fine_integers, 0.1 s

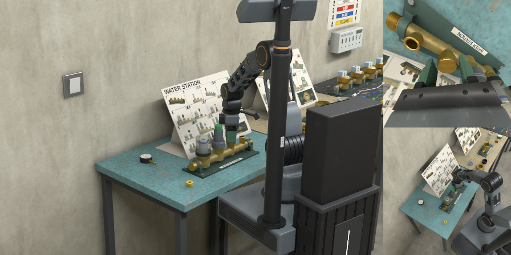R 440 -63 91, 0 0 -100, -82 57 0, 48. Camera -1162 1212 885, 78 -53 -35, -56 -83 0
44030,-6266,9125,-14554,27817,-5,4814

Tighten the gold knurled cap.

44035,-6273,9128,-20123,24098,2,4814
